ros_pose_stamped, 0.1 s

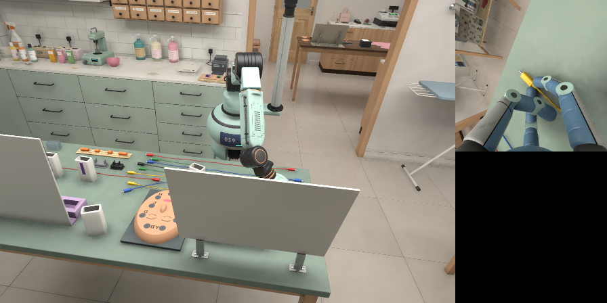R 564 269 17, 5 64 -77, -5 -77 -64, 19, tips 0 29 102, 11 6 147, -10 6 147. Base. Camera 1378 95 755, -84 -8 -54, -12 99 4
pose: {position: {x: 0.5641, y: 0.2692, z: 0.0172}, orientation: {x: -0.939, y: 0.034, z: -0.015, w: 0.341}}
gripper: {position: 0.0191}
thumb: {thumb_x: 0.0000, thumb_y: 0.0286, thumb_z: 0.1021}
index: {index_x: 0.0110, index_y: 0.0058, index_z: 0.1466}
middle: {middle_x: -0.0101, middle_y: 0.0056, middle_z: 0.1467}
base: {forward: 0.0000, left: 0.0000, turn_left: 0.000}

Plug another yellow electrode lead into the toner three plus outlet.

pose: {position: {x: 0.5641, y: 0.2702, z: 0.0148}, orientation: {x: -0.940, y: 0.035, z: -0.014, w: 0.340}}
gripper: {position: 0.0099}
thumb: {thumb_x: 0.0000, thumb_y: 0.0285, thumb_z: 0.1022}
index: {index_x: -0.0045, index_y: -0.0007, index_z: 0.1354}
middle: {middle_x: 0.0041, middle_y: -0.0005, middle_z: 0.1363}
base: {forward: 0.0001, left: 0.0001, turn_left: 0.000}
